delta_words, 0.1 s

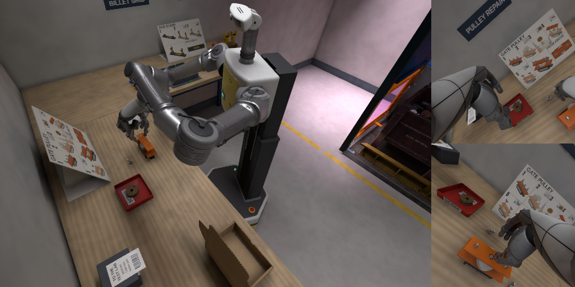R -349 809 818, -1 100 1, -77 -1 -64, 38, tips 14 23 134, 26 77 135, 7 78 135, -11 44 71. L -296 620 666, -1 100 0, 86 0 51, 22, tips 15 -24 122, 17 -78 124, 7 -47 80, -11 -44 71. Base. Camera 938, 3 72 70, 100 -4 0

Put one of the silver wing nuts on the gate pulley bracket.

R left 29 near 36 ccw 9 tipright 1 close 8t500509499i499497499m500496499r500500499 L right 0 tipaway 0 open 1t500500500i500501500m500500500r500500500 B500500500
